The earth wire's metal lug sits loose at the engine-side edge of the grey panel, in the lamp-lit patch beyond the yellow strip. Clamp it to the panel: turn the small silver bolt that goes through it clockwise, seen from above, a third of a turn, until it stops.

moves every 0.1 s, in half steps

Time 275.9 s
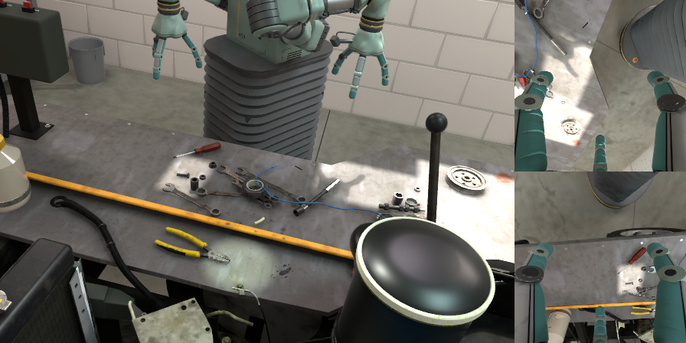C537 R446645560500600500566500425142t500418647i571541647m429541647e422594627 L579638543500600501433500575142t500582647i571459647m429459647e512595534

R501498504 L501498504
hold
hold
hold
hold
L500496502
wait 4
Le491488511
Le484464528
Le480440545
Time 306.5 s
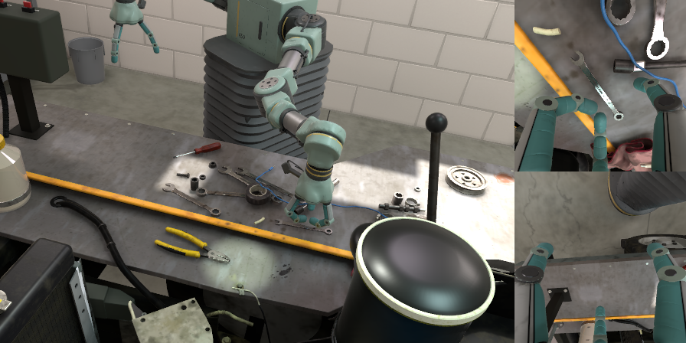C537 R409650591500600500566500425142t500418647i571541647m429541647e398597661 L546694458500600500523500597040t500561649i510494627m490494627e521644523

hold
Li499500500
Lm500500501
hold
hold
hold
Lm500500499
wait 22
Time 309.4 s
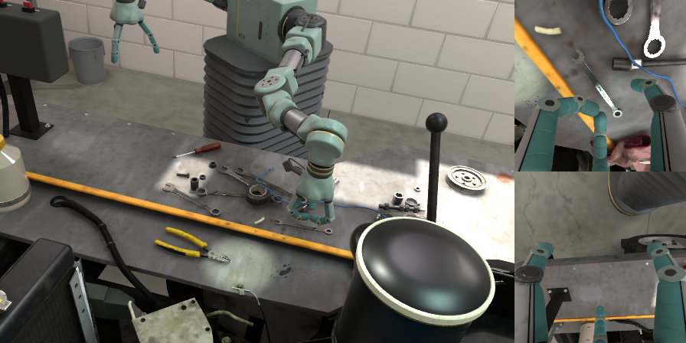C537 R409650591500600500566500425142t500418647i571541647m429541647e398597661 L547693458500600500523500597037t500559649i508495627m491495626e522644523

L501474504t500496500i498502499m502501499
L501456504t500488500i494504495m507504495
L501456504t500487500i493504495
L501472504
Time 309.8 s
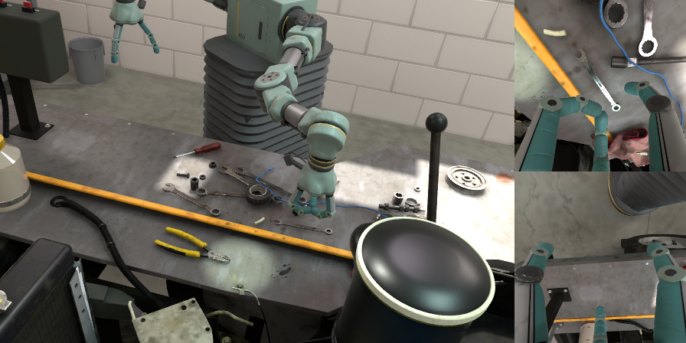C537 R409650591500600500566500425142t500418647i571541647m429541647e398597661 L547688458500600500523500597025t500548649i507498625m493498625e521641522

hold
Lm505501497
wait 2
Lt500502500i497499501m502499502
Lt500515501i517488518m483488519
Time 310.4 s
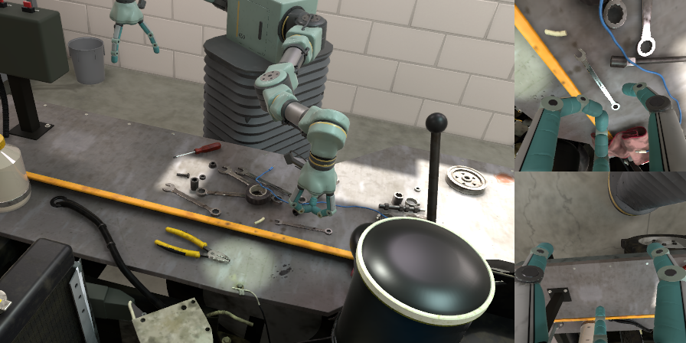C537 R409650591500600500566500425142t500418647i571541647m429541647e398597661 L547688458500600500523500597025t500546649i507497627m493498626e521640522

Lt500528500i546471525m453471526
Lt500530498i556467519m444467519
Lt500522496i548472504m452472504
Lt500511497i527484496m473484496
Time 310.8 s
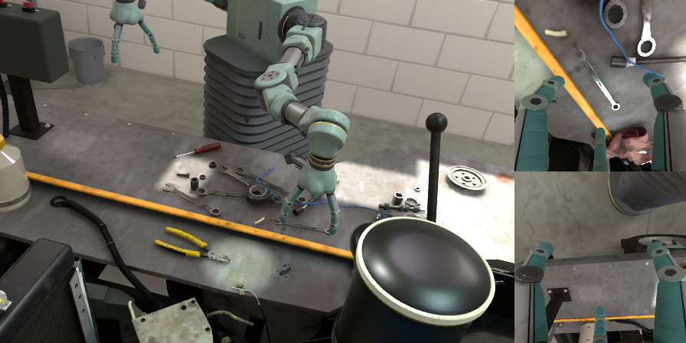C537 R409650591500600500566500425142t500418647i571541647m429541647e398597661 L547688458500600500523500597133t500579648i562464649m437464649e521640522

Lt500505498i513493496m487492496
Lt500503499
hold
hold
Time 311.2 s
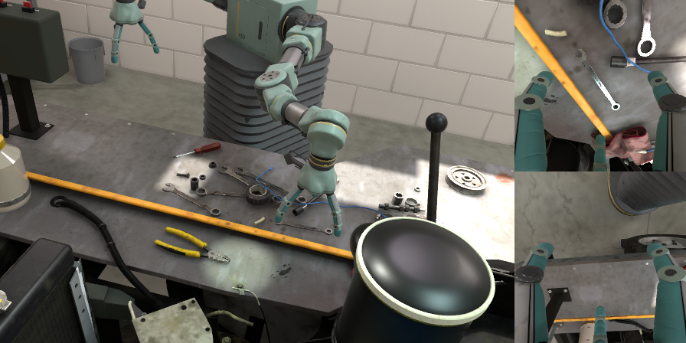C537 R409650591500600500566500425142t500418647i571541647m429541647e398597661 L547688458500600500523500597142t500583646i570459647m429459647e521640522

L501500504t500490500i494503500m506503500
L501502504t500486500i490506500m510506500
L501502504i490506500m510506500
Lt500492500i491505500m509505500
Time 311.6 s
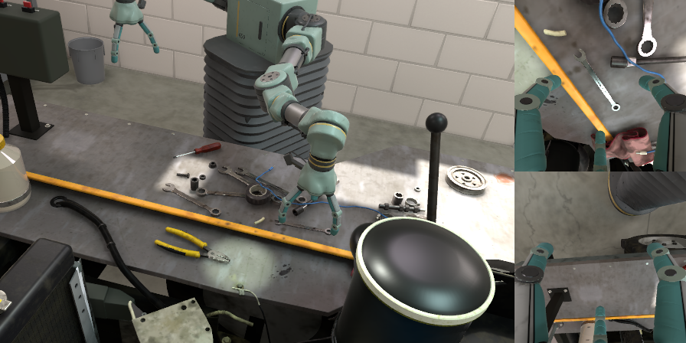C537 R409650591500600500566500425142t500418647i571541647m429541647e398597661 L547688458500600500523500597123t500569647i560465647m439465647e521640522

Lt500494500i491505500m509505500
Lt500495500i490505500m509505500
Lt500495500i491505500m509505500
Lt500494500i491505500m509505500
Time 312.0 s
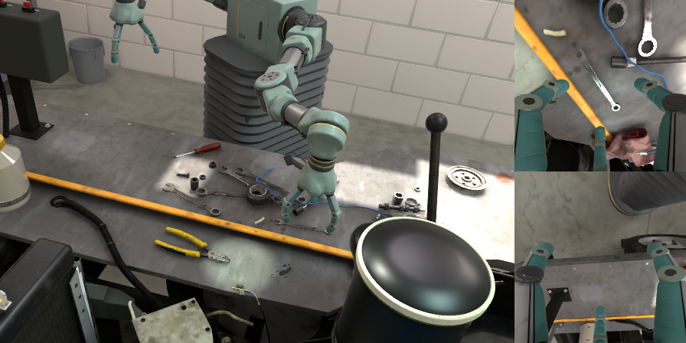C537 R409650591500600500566500425142t500418647i571541647m429541647e398597661 L547689458500600500523500597103t500563647i550471647m450471647e521640522

Lt500493500i490506500m509505500
Lt500492500i490506500m510506500
Lt500492500i490506497m510506498
Lt500492500i490506492m510506494
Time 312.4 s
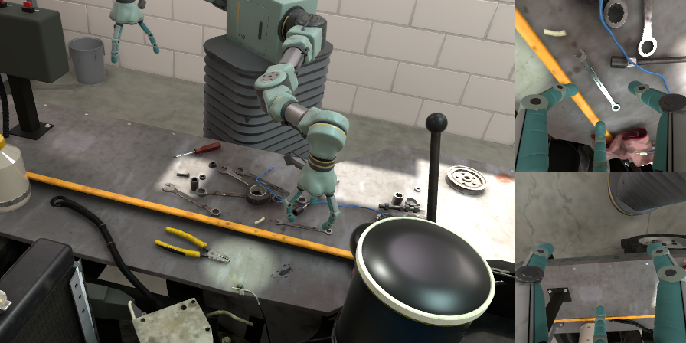C537 R409650591500600500566500425142t500418647i571541647m429541647e398597661 L547689458500600500523500597082t500554647i539477646m460477647e521640522

Lt500492500i490506488m510506489
Lt500490498i490506489m510506488
Lt500488492i491506492m510505491
Lt500488489i491505496m509505495
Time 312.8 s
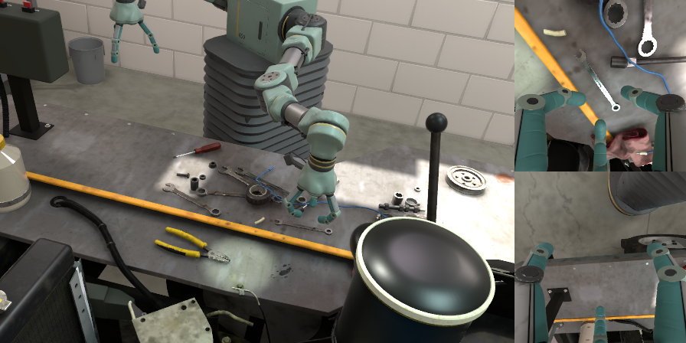C537 R409650591500600500566500425142t500418647i571541647m429541647e398597661 L547689458500600500523500597050t500540642i525486633m474485633e521640522

Lt500488488i492504499m508505498
Lt500490493i496502500m505503500
Lt500492496i497502500m503502500
Lt500494499i499501500
